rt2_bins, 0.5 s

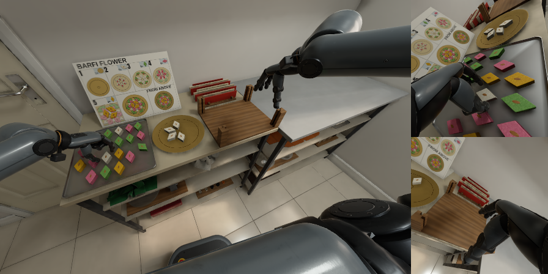R 498 -346 229, 0 0 -100, 100 0 0, 96, tips 17 -13 122, 29 106 123, 6 107 125, -18 107 121. L 543 300 36, -1 1 -100, -77 64 1, 26, tips 17 -17 124, 26 -75 125, 6 -44 75, -13 -40 66. Camera 127 -20 498, 65 -17 -74, -25 -97 0

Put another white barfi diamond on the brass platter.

0 128 128 128 128 128 128 0 128 128 128 128 128 128 128 128 128 128 128 128 129 128 121 128 128 128 220 128 123 128 126 136 128 128 128 128 128 128 128
